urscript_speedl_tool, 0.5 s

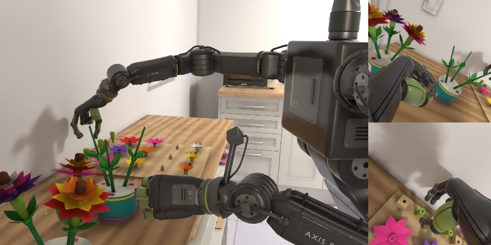R -317 312 1112, -1 100 -1, -100 -1 8, 37, tips 15 21 125, 23 72 126, 6 73 126, -10 41 66, -21 39 60. L -52 289 643, -36 40 84, 93 16 32, 11, tips 15 -34 124, 21 -60 125, 4 -60 125, -12 -60 122, -28 -62 109. Base. Camera 419, 0 23 97, 100 -1 0

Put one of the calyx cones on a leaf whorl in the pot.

speedl(in_tool([-0.026, 0.021, 0.048, 0.04, 0.00, 0.04]), a=5) # right
rq_move(158) # right
set_thumb([0.000, 0.000, 0.000]) # right
set_index([0.000, 0.000, 0.000]) # right
set_middle([0.000, 0.000, 0.000]) # right
set_ring([0.000, 0.000, 0.000]) # right
set_little([0.000, 0.000, 0.000]) # right
speedl(in_tool([0.000, 0.000, 0.001, 0.00, 0.00, 0.00]), a=5) # left
rq_move(226) # left
set_thumb([0.000, 0.000, 0.000]) # left
set_index([0.000, 0.000, 0.000]) # left
set_middle([0.000, 0.000, 0.000]) # left
set_ring([0.000, 0.000, 0.000]) # left
set_little([0.000, 0.000, 0.000]) # left
set_base([0.000, 0.000, 0.000])
